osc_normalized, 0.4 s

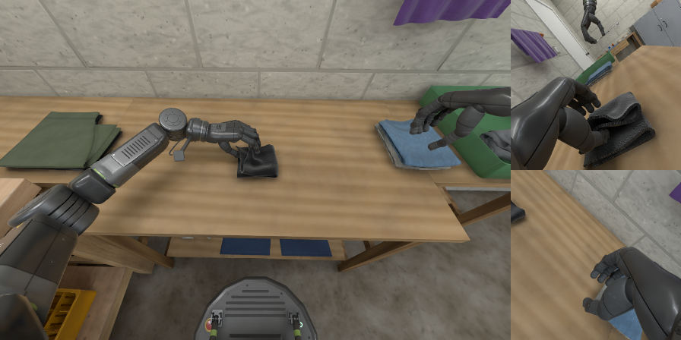R 453 -385 968, -4 13 -99, 97 25 0, 35, tips 15 22 124, 21 72 125, 4 72 125, -12 72 121, -28 75 109. L 527 19 830, 1 -59 -81, -1 81 -59, 37, tips 15 -20 124, 21 -73 125, 4 -72 125, -13 -73 121, -28 -75 110. Base. Head 0 46. Camera 145 -1 1268, 58 0 -81, 0 -100 0

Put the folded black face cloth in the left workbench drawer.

[0.000, 0.000, 0.000, 0.000, 0.000, 0.000, 0.28, 0.000, 0.000, 0.000, 0.000, 0.000, 0.000, 0.000, 0.000, 0.000, 0.000, 0.000, 0.000, 0.000, 0.000, 0.000, -0.003, 0.030, -0.001, -0.012, 0.002, 0.001, 0.23, 0.000, 0.000, 0.000, 0.000, 0.000, 0.000, 0.000, 0.000, 0.000, 0.000, 0.000, 0.000, 0.000, 0.000, 0.000, 0.000, 0.000, 0.000, 0.000, 0.000]
